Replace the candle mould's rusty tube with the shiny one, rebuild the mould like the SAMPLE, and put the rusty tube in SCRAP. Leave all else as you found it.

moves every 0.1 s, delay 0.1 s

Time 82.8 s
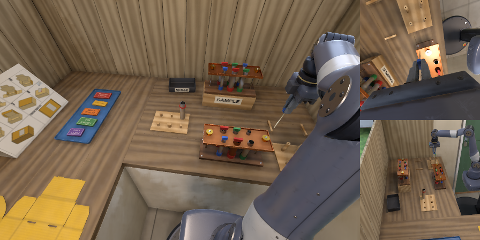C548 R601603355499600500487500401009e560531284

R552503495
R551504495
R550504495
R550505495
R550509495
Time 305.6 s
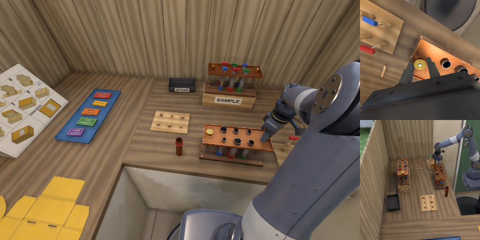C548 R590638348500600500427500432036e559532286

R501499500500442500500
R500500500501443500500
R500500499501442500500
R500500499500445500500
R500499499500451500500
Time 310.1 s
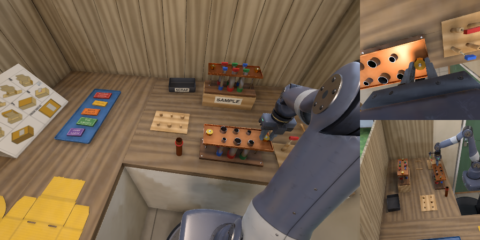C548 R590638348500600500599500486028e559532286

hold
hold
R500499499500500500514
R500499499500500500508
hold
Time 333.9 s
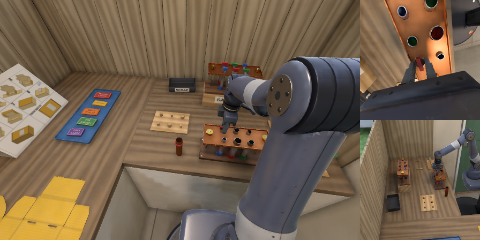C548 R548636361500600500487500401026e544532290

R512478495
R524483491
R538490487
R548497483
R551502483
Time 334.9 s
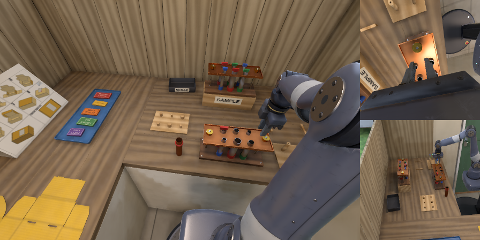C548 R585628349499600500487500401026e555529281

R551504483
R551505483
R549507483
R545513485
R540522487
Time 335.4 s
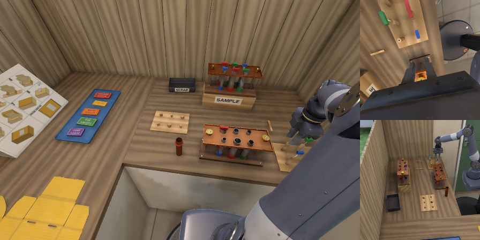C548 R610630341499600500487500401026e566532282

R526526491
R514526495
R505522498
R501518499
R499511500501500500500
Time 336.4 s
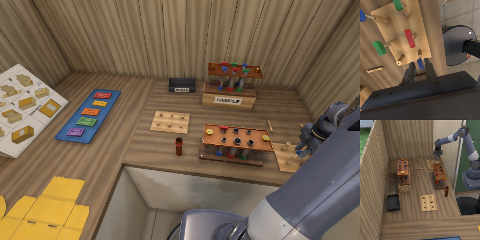C548 R625646336500600500487500401026e577539288

hold
hold
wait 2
R500498500
R500487500
R500475499
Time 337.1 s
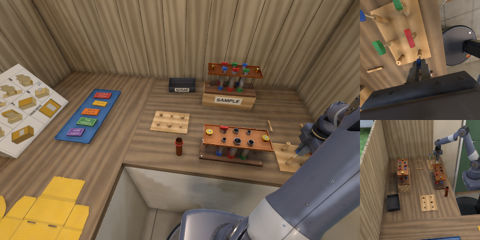C548 R625646336499600500487500401009e577538287

R500462499
R500455499
R499460499
R499472499
R500486500
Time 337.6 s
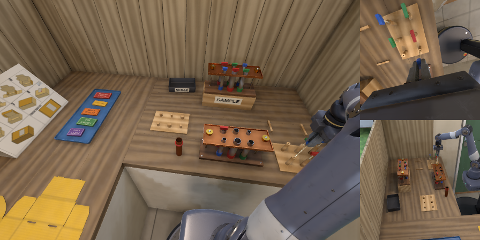C548 R625627336500600501487500401009e571534282

hold
hold
hold
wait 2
R500486500
R499471500
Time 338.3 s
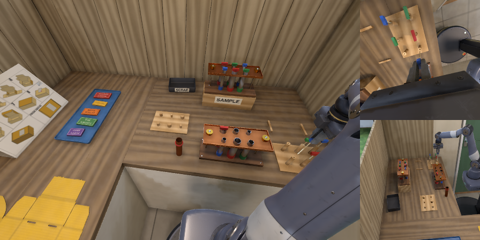C548 R625624336500600500487500401009e570533281

R494458500
R486453501
R473457503
R461467505
R451481507
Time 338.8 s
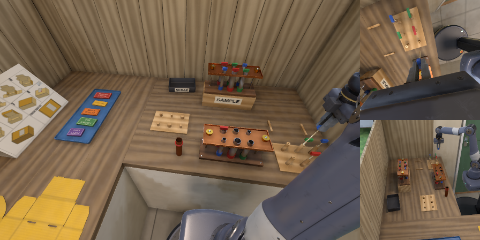C548 R619603337500600501487500401009e563530276

R447492507
R446497507
R444499508500500500500
R444500508
R446500508
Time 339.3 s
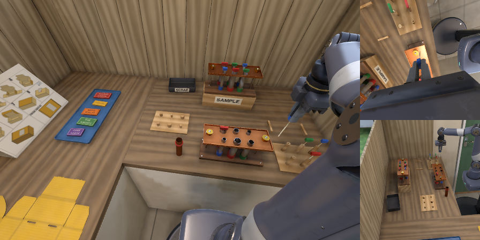C548 R594598340500600500487500401009e550526268

R445500508
R444500508
R446502508
R448507507
R456516506
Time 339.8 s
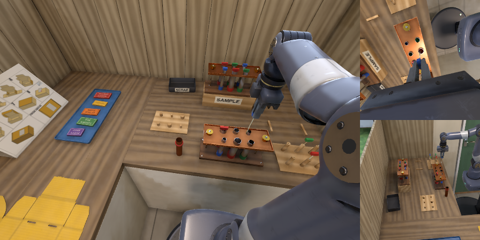C548 R564598344501600500487500401009e544525264

R466524505
R482536503
R493545501
R499551500
R500549500
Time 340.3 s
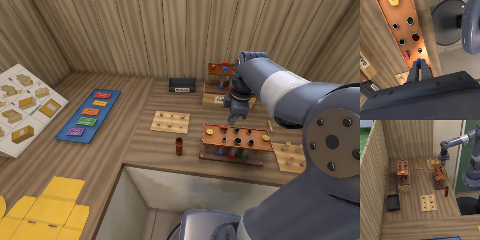C548 R546614347500600500487500401009e543525268

R500542500
R500533500
R500524499
R501514499
R501507499
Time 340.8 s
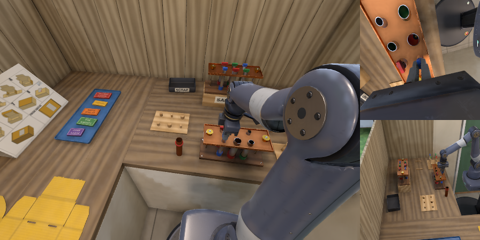C548 R546635347500600500487500401009e543528278

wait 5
R501500500
hold
hold
hold
R500500500500500500517
hold
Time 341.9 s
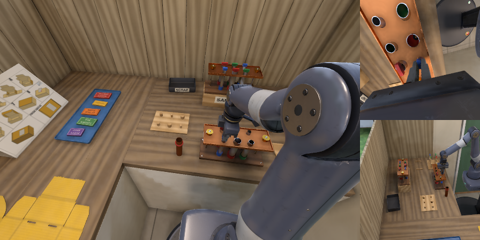C548 R546637347500600500487500401011e543528279

hold
hold
R501493499
R501482499
R506476498
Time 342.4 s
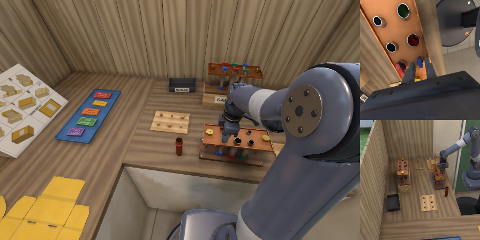C548 R546635347500600500487500401026e543528279

R514477497
R527482496
R542491494
R552497492
R554501491
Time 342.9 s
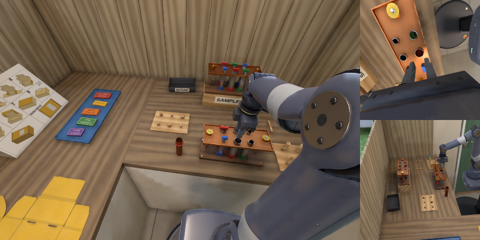C548 R557626346500600500487500401026e545526273

R555503491
R555504492
R554504492
R556504492
R554504492
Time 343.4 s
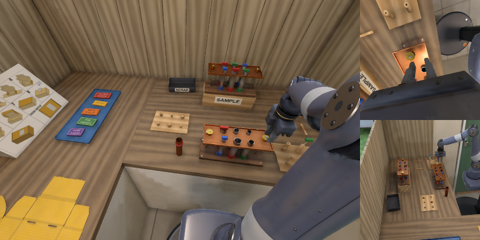C548 R589627341499600500487500401026e553528276

R554504491
R555504491
R554504492
R554505492
R554506492
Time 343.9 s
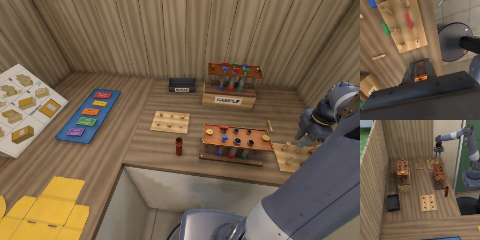C548 R619629337500600500487500401026e567532281

R550512492
R543521493
R530526495
R515526498
R505523499
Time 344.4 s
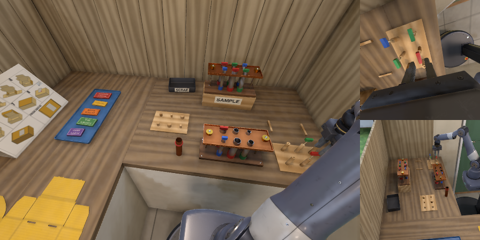C548 R642641334500600500486500401026e584543287

R501519500
R500512500
hold
R499500499
hold
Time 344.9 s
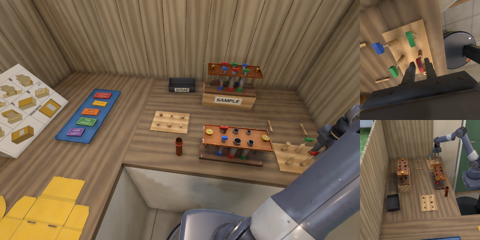C548 R642646334500600500487500401026e586544289

hold
hold
hold
R499499500
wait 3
R499499499500500500481
hold
hold
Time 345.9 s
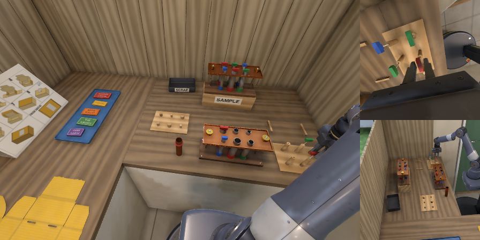C548 R641646334500600500487500401017e585544288

hold
hold
hold
R500493500
R500482500
R499468499
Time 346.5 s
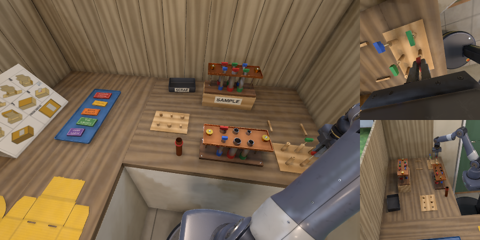C548 R641644334500600500487500401009e585543288

R499457499
R500456499
R500465500
R500479500
hold
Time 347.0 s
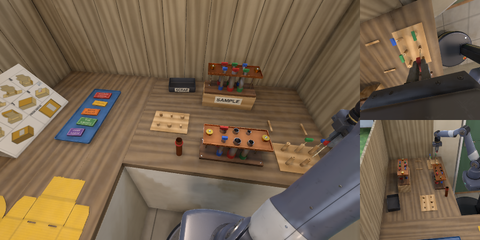C548 R641626334500600500487500401009e580538284

R499498499
hold
hold
R500488500
R499474500
R495461500
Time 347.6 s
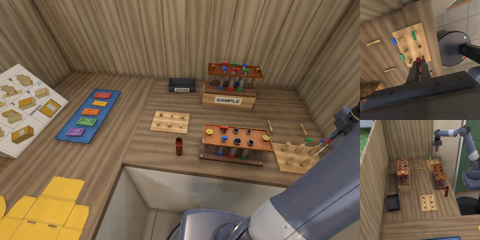C548 R641623334500600500487500401009e579538283

R489455501
R477457503
R465464504
R456478505
R451488507
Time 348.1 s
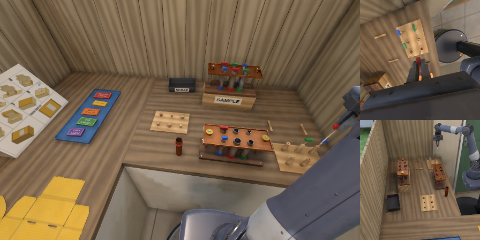C548 R632601336500600500487500401009e570533279

R448495507
R448499507
R448500507
R447500507
R447499507
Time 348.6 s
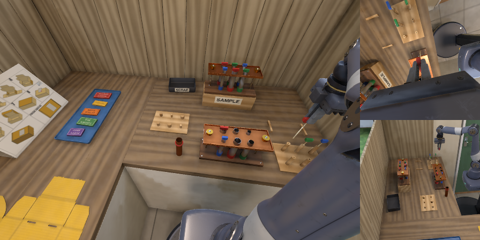C548 R605598339501600500487500401009e555527272

R448499507
R448500508
R449501508
R449505507
R452510506
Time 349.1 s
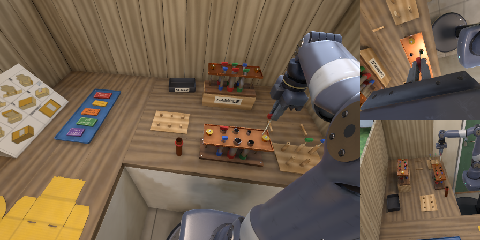C548 R576598343501600500487500401009e547525266

R463518505
R478527504
R489538502
R497545500
R501548499
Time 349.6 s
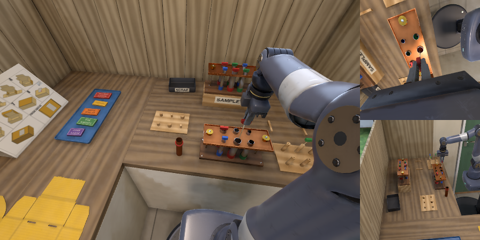C548 R559611345500600500487500401009e545525267

R502546499
R502538499
R501529498
R501521498
R500513500
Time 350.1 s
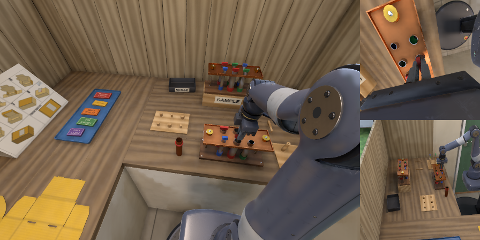C548 R560633345500600500487500401009e547527276

R500507500
hold
hold
hold
R500499499500500500517
hold
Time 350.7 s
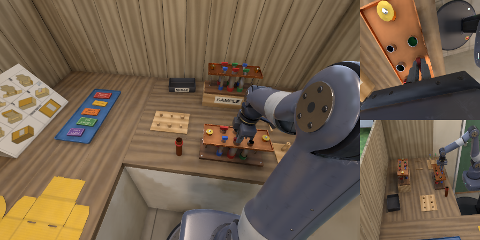C548 R560637345500600500487500401009e547528278

hold
R500500500
hold
hold
R500493500
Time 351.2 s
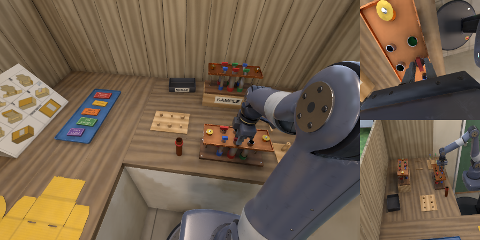C548 R560637345500600500487500401026e547528279

R500482500
R505476499
R514476500
R528483502
R543491503
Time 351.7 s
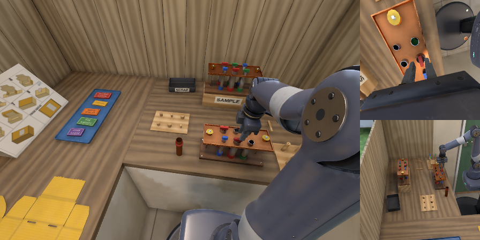C548 R562628345500600500487500401026e547527274

R552498503
R554502504
R555504504
R554504504
R554504503
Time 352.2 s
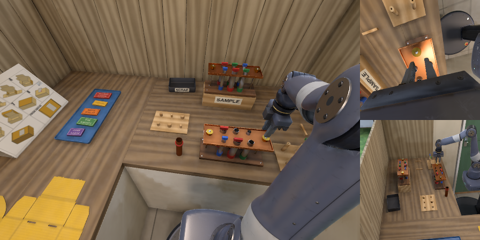C548 R589627348500600500487500401026e556529281

R555504503
R555504504
R555504504
R555505504
R553507504
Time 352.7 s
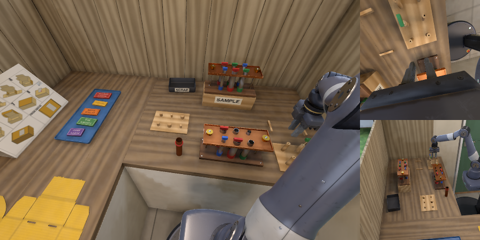C548 R615629350500600500487500401026e571537289

R549513503
R542520503
R530525502
R516526501
R505523500
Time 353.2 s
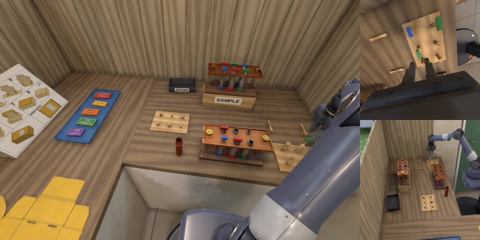C548 R642638352500600500487500401026e586549297

R501518499
R499512499
hold
hold
hold
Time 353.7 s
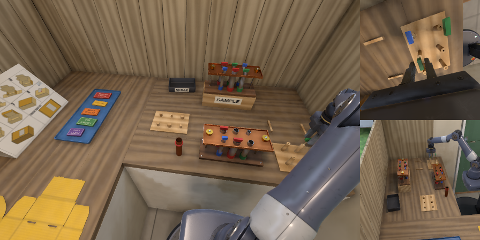C548 R644646352500600500487500401026e589552299

R500499500500500500481
hold
hold
hold
hold
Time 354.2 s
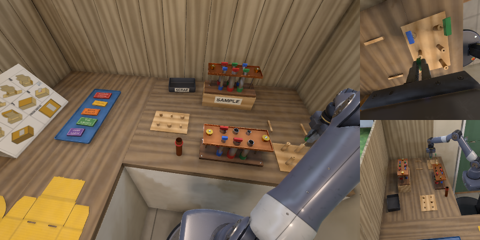C548 R644646353500600500487500401009e589552299

hold
R499493499
R499481499
R500467499
R500457499
R500456499
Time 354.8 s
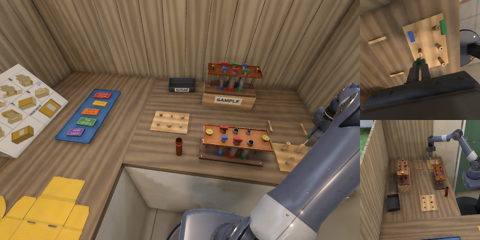C548 R644641353500600500487500401009e587550297

R499465499
R499480499500500501500
R499490499
hold
hold
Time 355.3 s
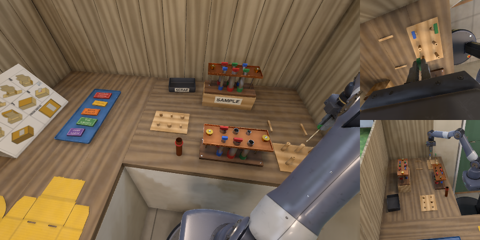C548 R644623353500600500487500401009e585547295

R500500500
hold
R500493499
R499481499
R497468499
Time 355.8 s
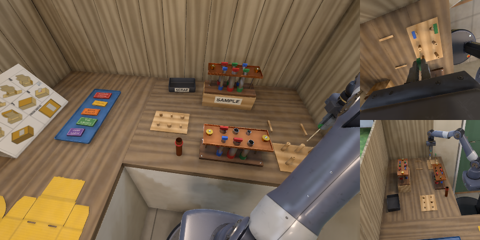C548 R644623353499600500487500401009e585547295

R492457500
R483455501
R471461502
R460472503
R452483503
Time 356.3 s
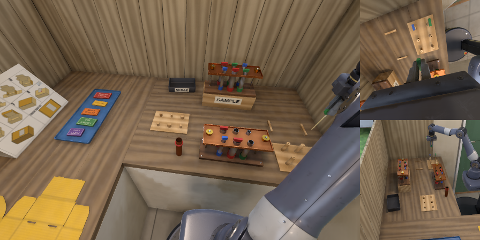C548 R634601353500600500487500401009e579542292

R449492504
R448497504
R448499504
R447499503
R447499504
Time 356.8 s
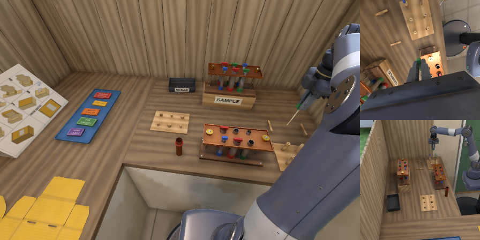C548 R607598356500600500487500401009e563533285

R448499504
R447500504
R447500504
R449503504
R451507504
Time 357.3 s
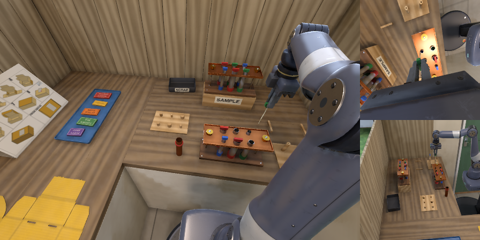C548 R578598358500600500487500401009e552529279

R459514503
R471522501
R483533501500500500500
R493543500
R499547499
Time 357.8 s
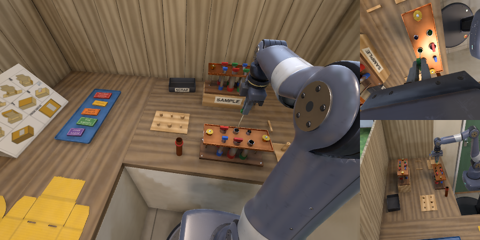C548 R562608359500600500487500401009e547528279

R501547499
R501541499
R501532499
R500524499
R500517499
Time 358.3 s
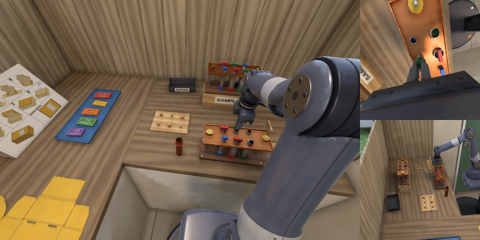C548 R562633359500600500487500401009e548531287

R500510499
R500504499
hold
hold
R500500500500500500517
hold
